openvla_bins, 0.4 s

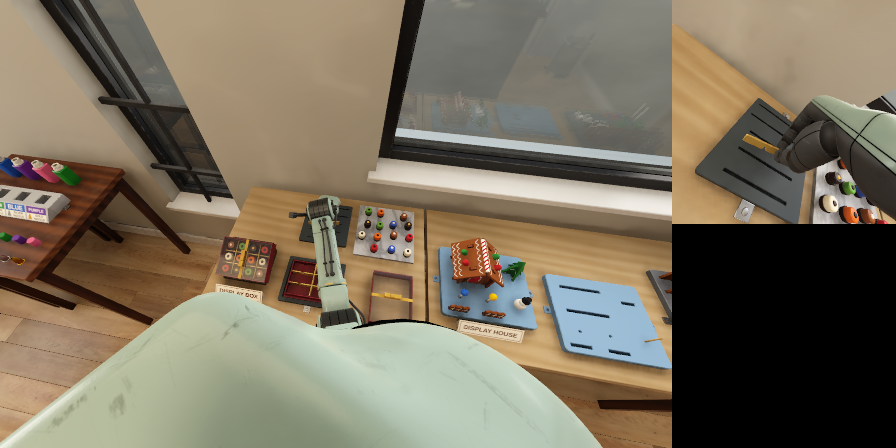R -42 -14 1036, 0 56 83, 17 -82 55, 0, tips 20 49 148, 22 66 150, 8 52 81, -14 49 72. Base. Head 44 56. Camera 915, 0 -56 -83

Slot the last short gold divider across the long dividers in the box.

116 154 107 129 97 82 0 128 128 128 128 128 128 128 129 125 128 129 125 128 128 128 128 128
